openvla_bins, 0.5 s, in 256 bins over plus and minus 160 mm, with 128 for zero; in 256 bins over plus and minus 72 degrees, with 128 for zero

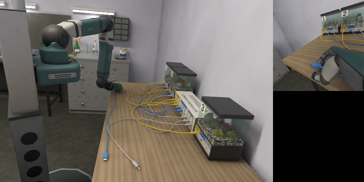R -161 -10 1385, -22 30 93, 97 -2 24, 5, tips 18 32 106, 18 59 107, 6 43 73. Base. Camera 491, 8 -93 -35

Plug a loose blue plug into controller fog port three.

128 128 128 128 128 128 0 129 133 124 129 122 123 128 129 126 128 128 128
